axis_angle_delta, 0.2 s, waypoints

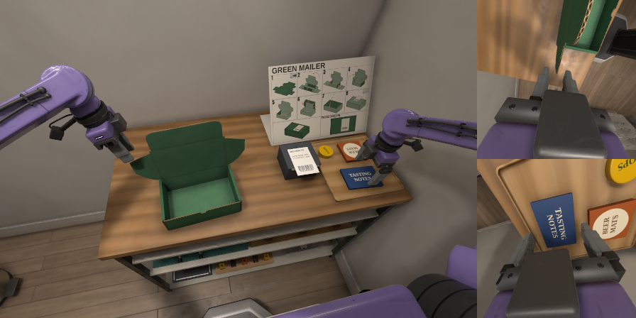R 471 -541 844, 0 1 -100, 99 -12 0, 94. L 570 200 1002, -5 -18 -98, -100 -7 6, 30. Base. Head -12 52. Camera 123 -15 1477, 60 -13 -79, -21 -98 0

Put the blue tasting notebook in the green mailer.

right position: 0.1 -0.2 -1.3; rotation: -0.29 -0.95 -0.13 0.4
left position: 0.1 0.0 -0.1; rotation: 0.15 -0.36 0.92 0.2
base: 0.0 0.0 0.0
